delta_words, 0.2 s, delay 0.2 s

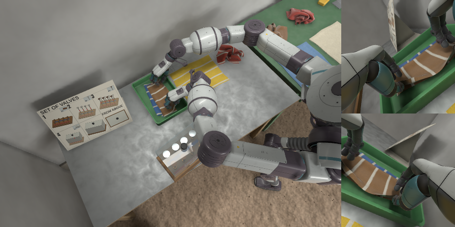R -147 1218 791, -15 98 -9, -86 -18 -48, 15, tips 22 40 153, 30 75 154, 6 76 154. L -67 1217 626, -23 97 -10, 90 25 34, 17, tips 21 -40 153, 30 -77 155, 6 -78 155. Base. Camera 1268, -6 91 42, 100 6 0

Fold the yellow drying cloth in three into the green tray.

R up 2 open 3t500499500i500502501m500501500 L up 2 open 1t500501500i500499500m500500500 B500500500
